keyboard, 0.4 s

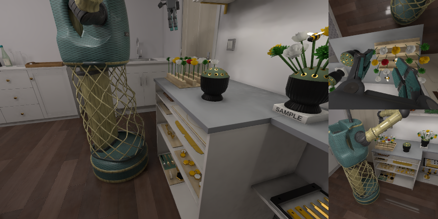R 60 -111 1096, 10 98 -16, 15 15 98, 62. Base. Camera 1146, 0 40 92, 100 1 0

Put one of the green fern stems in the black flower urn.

> a1 s1 B 3 0 1.0
